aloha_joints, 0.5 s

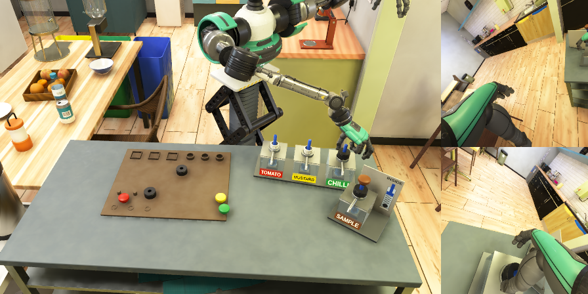R joints 103 27 -119 76 84 -37 37, 622 -76 133, -2 2 -100, 93 36 -1, 78, tips 13 -3 124, 24 90 125, 6 90 125, -10 40 66, -21 39 60. L joints 110 86 -61 109 92 -99 23, 379 400 464, 0 0 -100, -100 0 0, 96, tips 15 12 123, 21 -106 124, 4 -106 125, -13 -107 122, -28 -104 102. Torso joints 339. Base. Camera 1083 -1080 985, -59 49 -64, 65 76 -1
[1.922, 1.503, -1.073, 1.898, 1.603, -1.735, 0.393, 1.00, 0.015, 0.012, 0.123, 0.021, -0.106, 0.124, 0.004, -0.106, 0.125, -0.013, -0.107, 0.122, -0.028, -0.104, 0.102, 1.790, 0.465, -2.072, 1.331, 1.469, -0.640, 0.651, 0.81, 0.013, -0.003, 0.124, 0.024, 0.090, 0.125, 0.006, 0.090, 0.125, -0.010, 0.040, 0.066, -0.021, 0.039, 0.060, 0.339, 0.000, 0.000, 0.000]

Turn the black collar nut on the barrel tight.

[1.924, 1.499, -1.072, 1.900, 1.602, -1.738, 0.398, 1.00, 0.015, 0.012, 0.123, 0.021, -0.106, 0.124, 0.004, -0.106, 0.125, -0.013, -0.107, 0.122, -0.028, -0.104, 0.102, 1.736, 0.423, -2.020, 1.205, 1.529, -0.655, 0.539, 0.74, 0.015, 0.005, 0.124, 0.024, 0.090, 0.125, 0.006, 0.090, 0.125, -0.010, 0.041, 0.065, -0.022, 0.039, 0.059, 0.339, 0.000, 0.000, 0.000]
